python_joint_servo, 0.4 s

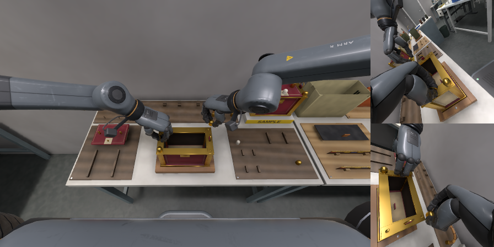R joints 116 77 -124 126 -103 24 -143, 439 -93 965, 1 -1 -100, 75 66 0, 11, tips 16 31 123, 25 59 125, 6 59 125, -14 43 56. L joints 88 79 -112 120 -51 30 114, 393 88 927, 1 0 -100, 0 100 0, 0, tips 16 -38 122, 24 -53 124, 6 -54 124, -13 -42 57. Torso joints 661. Base. Head 0 55. Camera 120 1 1405, 57 0 -82, 0 -100 0
right.servo_j([2.016, 1.341, -2.172, 2.199, -1.803, 0.427, -2.493])
right.gripper.move(0.011)
right.move_thumb(0.016, 0.031, 0.123)
right.move_index(0.025, 0.059, 0.125)
right.move_middle(0.006, 0.059, 0.125)
right.move_ring(-0.014, 0.043, 0.056)
left.servo_j([1.544, 1.378, -1.957, 2.090, -0.882, 0.527, 1.981])
left.gripper.move(0.000)
left.move_thumb(0.016, -0.038, 0.122)
left.move_index(0.024, -0.053, 0.124)
left.move_middle(0.006, -0.054, 0.124)
left.move_ring(-0.013, -0.042, 0.057)
torso.move(0.661)
base.move(0.000, 0.000, 0.000)
head.move(-0.001, 0.960)

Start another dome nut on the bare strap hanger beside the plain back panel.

right.servo_j([1.951, 1.294, -2.161, 2.170, -1.878, 0.391, -2.441])
right.gripper.move(0.000)
right.move_thumb(0.017, 0.039, 0.122)
right.move_index(0.025, 0.055, 0.124)
right.move_middle(0.006, 0.055, 0.123)
right.move_ring(-0.013, 0.042, 0.056)
left.servo_j([1.537, 1.368, -1.959, 2.080, -0.881, 0.520, 1.979])
left.move_thumb(0.024, -0.076, 0.100)
left.move_index(0.022, -0.034, 0.113)
left.move_middle(0.006, -0.034, 0.112)
left.move_ring(-0.013, -0.041, 0.057)
head.move(0.001, 0.960)
